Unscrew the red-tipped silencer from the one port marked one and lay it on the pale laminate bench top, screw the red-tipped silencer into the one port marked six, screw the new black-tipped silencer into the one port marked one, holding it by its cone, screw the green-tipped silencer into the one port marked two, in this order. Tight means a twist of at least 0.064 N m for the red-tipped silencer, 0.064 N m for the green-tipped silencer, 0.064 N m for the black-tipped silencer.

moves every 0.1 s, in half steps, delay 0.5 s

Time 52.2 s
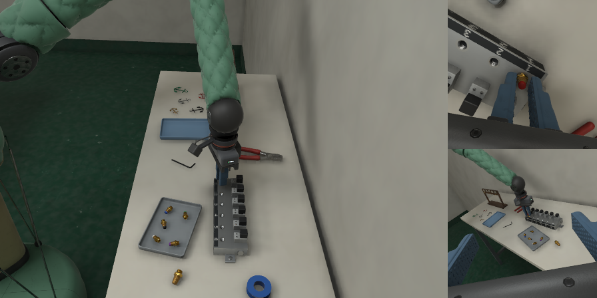C539 R413586315564519574574509433110e315684280 L506682439500600500478500597015e471543527

L498496500500610500500
L498496500500612500500e510530506
L497496503500612500500
L496496501500612500500
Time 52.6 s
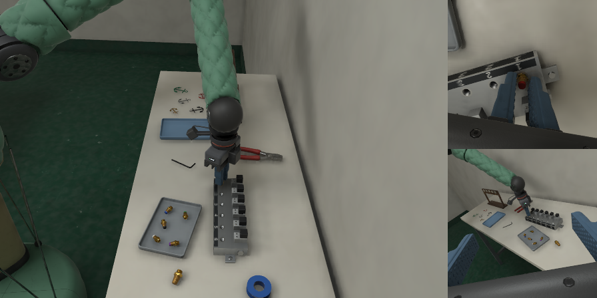C539 R413586315564519574574509433110e315684280 L506682439500600500558500582015e471551535

L498496500500610500500e510520498
L498498500500606498500
L496496501502604498500
L497496503502606500500
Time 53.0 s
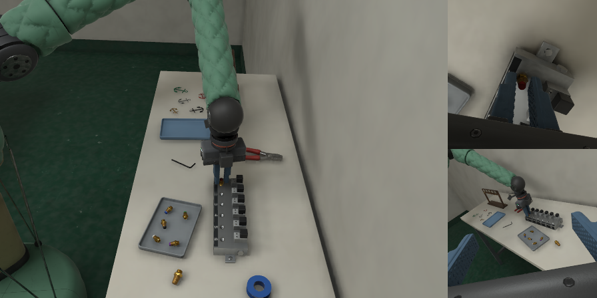C539 R413586315564519574574509433110e315684280 L506682439500600500599500511015e472557540

L498496500500604500500e509514494
L498496500500604500500
L496496501500606500500
L497496503500606500500
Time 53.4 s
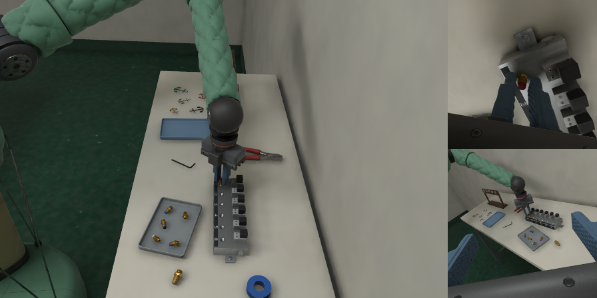C539 R413586315564519574574509433110e315684280 L506682439500600500575500434015e472563543

L498496502500606500500
L498494500500582500500e508502490
L496496501500538500500
L496496501500508498500
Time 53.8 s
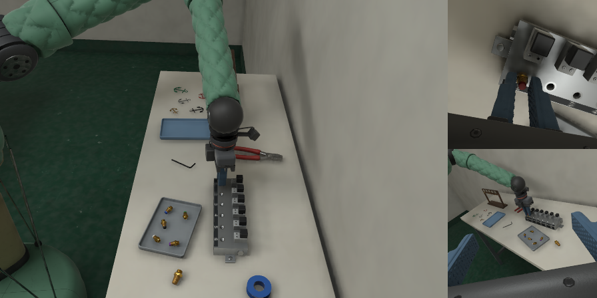C539 R413586315564519574574509433110e315684280 L506682439500600500515500401015e472566545

hold
hold
L498496502500500500484
L498496500500498502500
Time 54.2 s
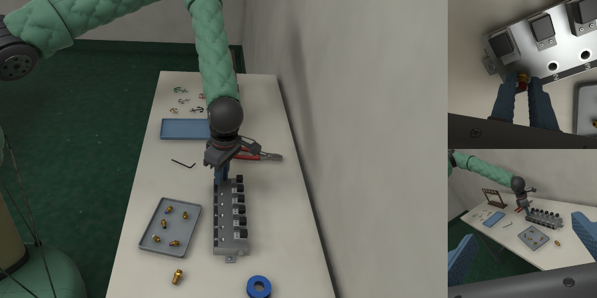C539 R413586315564519574574509433110e315684280 L506682439500600500442500419015e472570547

L496496501500486502500
L496496501500470500500
L497496503500448498500
L497496503500430500500
L497496503500410500500e509484476
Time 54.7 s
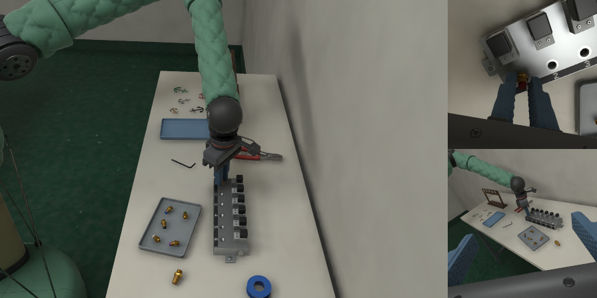C539 R413586315564519574574509433110e315684280 L506682439501600500441500419015e472570547

L496496501500396500500
L496496501500390500500
L496496501500390500500e509478474
L496496501500388500500
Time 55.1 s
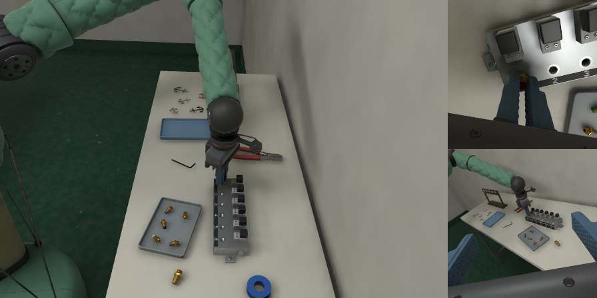C539 R413586315564519574574509433110e315684280 L506682439500600500460500408008e472569547

L496496501500390500500
L496496501500390500500e509478474
L496496501500388500500
L496496501500390500500e508476472
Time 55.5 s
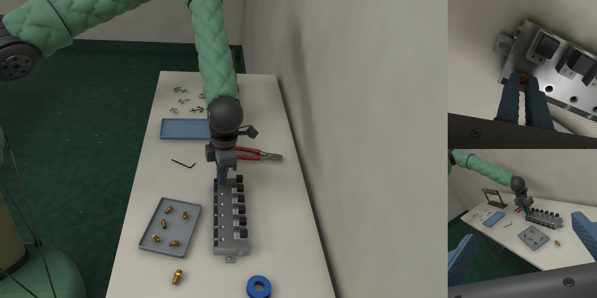C539 R413586315564519574574509433110e315684280 L506682439500600500534500406008e472566545

L497496503500388502500
L497496503500390502500e507476468
L496496501500390500500
L496496501500390500500e508472461
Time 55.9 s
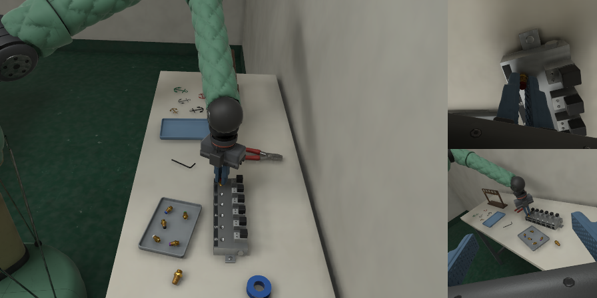C539 R413586315564519574574509433110e315684280 L506682439500600500589500453008e472561542

L496496501500390500500
L496496501500390500500
L496496501500392502500e508472459
L496496501500390502500
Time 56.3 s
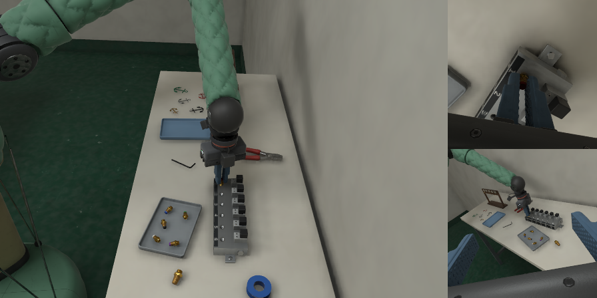C539 R413586315564519574574509433110e315684280 L506682439500600500589500545008e472555538

L496496501500388500500e506464450
L496494501500390500500
L496492501500390500500e502462442
L496492501502390500500e500456434
